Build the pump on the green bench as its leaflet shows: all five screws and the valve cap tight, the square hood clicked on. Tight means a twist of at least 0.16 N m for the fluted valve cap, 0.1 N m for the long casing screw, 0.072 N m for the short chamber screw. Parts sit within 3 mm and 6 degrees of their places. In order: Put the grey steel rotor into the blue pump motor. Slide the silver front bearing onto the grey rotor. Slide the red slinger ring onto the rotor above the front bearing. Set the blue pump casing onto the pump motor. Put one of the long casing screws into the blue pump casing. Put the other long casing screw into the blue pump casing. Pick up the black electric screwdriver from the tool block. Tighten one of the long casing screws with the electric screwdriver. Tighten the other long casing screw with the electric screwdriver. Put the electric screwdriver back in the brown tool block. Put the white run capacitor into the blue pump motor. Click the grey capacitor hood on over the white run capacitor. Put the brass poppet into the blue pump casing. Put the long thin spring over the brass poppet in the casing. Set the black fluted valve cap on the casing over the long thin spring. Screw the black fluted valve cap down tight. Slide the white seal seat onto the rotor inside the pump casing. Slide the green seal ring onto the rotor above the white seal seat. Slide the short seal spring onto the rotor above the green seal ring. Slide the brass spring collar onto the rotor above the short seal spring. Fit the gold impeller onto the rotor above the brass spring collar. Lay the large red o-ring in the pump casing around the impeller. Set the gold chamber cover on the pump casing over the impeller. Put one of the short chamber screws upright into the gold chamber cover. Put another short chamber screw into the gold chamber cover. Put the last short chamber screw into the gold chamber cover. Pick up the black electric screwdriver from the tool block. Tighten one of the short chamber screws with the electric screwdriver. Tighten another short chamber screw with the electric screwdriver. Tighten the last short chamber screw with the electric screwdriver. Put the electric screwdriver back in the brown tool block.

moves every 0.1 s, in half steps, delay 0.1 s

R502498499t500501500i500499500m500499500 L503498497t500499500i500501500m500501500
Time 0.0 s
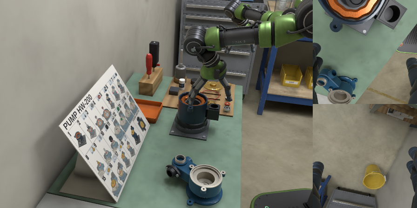C531 R613649641500600500401500485126t500425646i512574647m488574647e647586568 L549638490500600500599500516126t500575645i512426647m488426647e609554461

R489496503505506505500t500509500i500491500m500491500 L497496489497492503500t500495500i500505500m500505500
R467494508511518515500t500512500i500488500m500488500 L484494475494480509500t500495500i500505500m500505500
R447490513517528523500t500511499i500489499m500489499 L475490462493468513500t500495500i500505500m500505500
R436488516518536527500t500510499i500490499m500490499 L468490455490460514500t500499500i500501500m500501500
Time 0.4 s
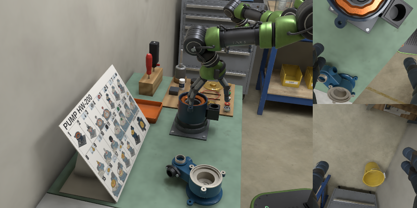C531 R607649643492599507400492495105t500438646i512560647m488560647e646586569 L546637486496600496596505527120t500569646i512432647m488432647e611556459

R433484518518540527500t500511500i500489500m500489500 L468486448490454514500t500492502i500506501m500506501
R431480517517542529500t500512500i500488500m500488500 L469484446490450514500t500499500i500500499m500500499
R429478517517546531500t500512500i500488500m500488500 L470482441490446514500t500492502i500506502m500506502
R428474514514550533500t500512500i500488500m500488500 L471478437490442514500t500502499i500499500m500499500
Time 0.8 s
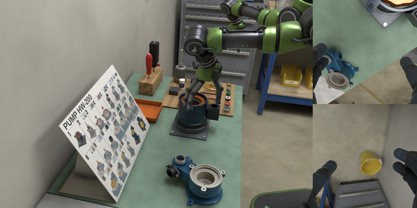C531 R594646646479596520405475518077t500452645i512546646m488546646e644585570 L539635476490599488583515554111t500564647i512436648m488436648e613560454

R426470514512554532500t500512500i500488500m500488500 L476474432492438514500
R427466512510558532500t500512500i500488500m500488500 L479470430495434513500i500498499m500498499
R428464508506564533500t500512500i500488500m500488500 L486468428495430513500
R431462503504568534500t500512500i500488500m500488500 L490466427497426512500
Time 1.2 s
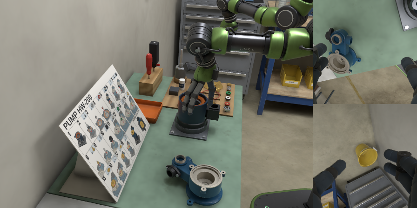C531 R581640649472589535423457547048t500467646i512532647m488532647e641584572 L535630464489597480555523581116t500567646i512434647m488434647e617565448

R435462497498570532500t500502500i500499500m500499500 L496462429501424511500
R436460492494572530500t500508498i500494499m500494499 L503462433504424509500
R441460482489572526500t500504500i500496500m500496500 L508460436506424508500
R444460475483572525500t500504500 L513458441509426506500
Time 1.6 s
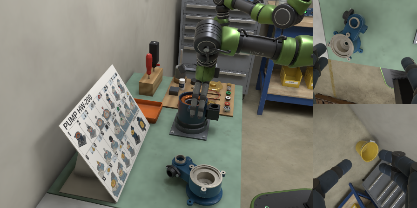C531 R570634648474586544457449575035t500474645i512526646m488526646e637582573 L536624453494597478513522597116t500567646i512434647m488434647e622570442

R449462466478572521500i500499500m500499500 L516458448513430505500
R453464459475570518500t500511497i500492498m500492498 L518460453514434504500
R459466452472566513500t500500501i500499500m500499500 L518460461515440504500
R462466447468562510500t500506498i500494499m500494499 L521462466516444502500
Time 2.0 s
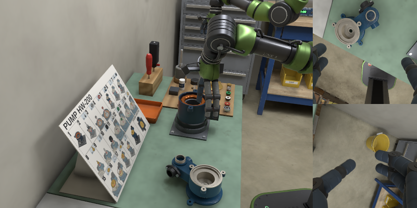C531 R562628641483590540496459591026t500479645i512522646m488522646e634581575 L538617446499599485475514596116t500567646i512434647m488434647e628575438

R467466444467556506500t500496501i500501501m500502501 L520462472516448502500
R470468441466552504500t500497501 L521464476516452502500
R472468439467548502500m500502501 L520464480518456503500
R475468438467544500500 L519466482518460503500
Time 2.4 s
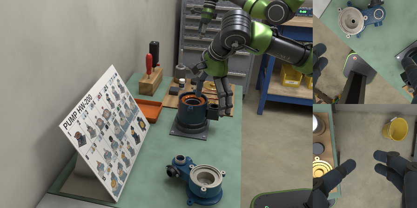C531 R557624632490596528523475594029t500476645i512522646m488523646e630579576 L541612443501600494451506587116t500567646i512434647m488434647e633577435

R479468437468540498500i500501500 L516474486514470502500
R481466437468534496500 L511484490
R483466440469532494500
R484466442469528494500
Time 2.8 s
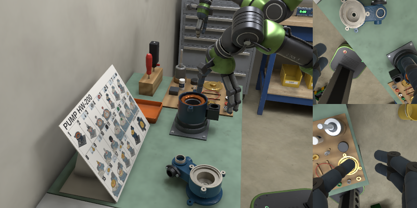C531 R553618620498600509545493589030t500476646i512523646m488523647e628578576 L543608441500600500440500580116t500567646i512434647m488434647e635579434

R489474454475522493500
R495484470
hold
hold
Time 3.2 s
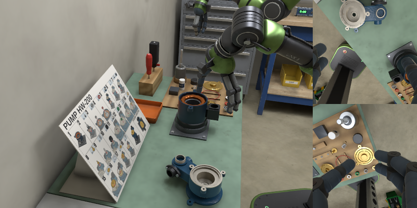C531 R552615615501600500551500586030t500476646i512523646m488523647e626577576 L542608441500600500440500580116t500567646i512434647m488434647e635579434

hold
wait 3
R504496499 L505498497
hold
hold
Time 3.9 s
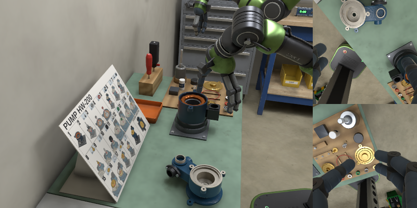C531 R552615615500600500551500586030t500476646i512523646m488523647e626577576 L543608441500600500440500580116t500567646i512434647m488434647e635579434

hold
hold
L502502499
R502508499e498510499 L502510499e498510499
R502520499e498522499 L502522499e498522499
